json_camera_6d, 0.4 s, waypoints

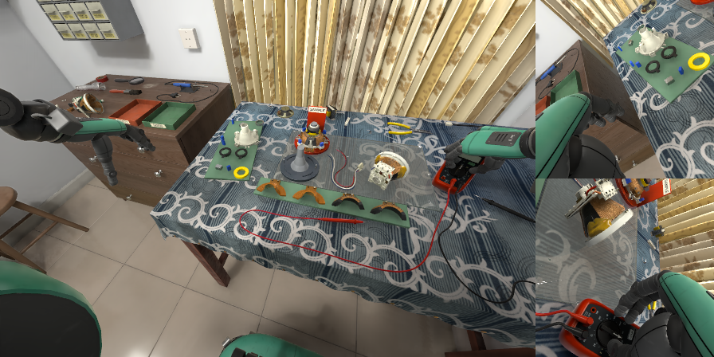R 495 -32 505, 38 38 84, -68 -50 53, 26, tips 15 26 124, 24 67 125, 6 67 125, -10 40 66, -21 39 59. L -315 -38 468, 7 67 74, -30 72 -63, 96, tips 15 12 123, 21 -106 124, 4 -106 125, -13 -107 122, -28 -104 102. Base. Head 18 36. Camera 469, -7 -67 -74
{"right": {"position": [0.495, -0.032, 0.505], "rotation": [-0.626, 0.777, -0.064, -0.680, -0.504, 0.532], "gripper": 0.026, "thumb": [0.015, 0.026, 0.124], "index": [0.024, 0.067, 0.125], "middle": [0.006, 0.067, 0.125], "ring": [-0.010, 0.040, 0.066], "little": [-0.021, 0.039, 0.059]}, "left": {"position": [-0.315, -0.038, 0.468], "rotation": [0.951, 0.181, -0.251, -0.303, 0.716, -0.630], "gripper": 0.096, "thumb": [0.015, 0.012, 0.123], "index": [0.021, -0.106, 0.124], "middle": [0.004, -0.106, 0.125], "ring": [-0.013, -0.107, 0.122], "little": [-0.028, -0.104, 0.102]}, "base": [0.000, 0.000, 0.000], "head": [0.315, 0.627]}

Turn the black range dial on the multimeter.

{"right": {"position": [0.503, -0.023, 0.526], "rotation": [-0.625, 0.778, -0.062, -0.681, -0.504, 0.532], "gripper": 0.012, "thumb": [0.015, 0.036, 0.122], "index": [0.023, 0.060, 0.124], "middle": [0.006, 0.060, 0.124], "ring": [-0.010, 0.040, 0.066], "little": [-0.021, 0.039, 0.059]}, "left": {"position": [-0.315, -0.038, 0.468], "rotation": [0.951, 0.181, -0.251, -0.303, 0.716, -0.629], "gripper": 0.096, "thumb": [0.015, 0.012, 0.123], "index": [0.021, -0.106, 0.124], "middle": [0.004, -0.106, 0.125], "ring": [-0.013, -0.107, 0.122], "little": [-0.028, -0.104, 0.102]}, "base": [0.000, 0.000, 0.000], "head": [0.314, 0.627]}
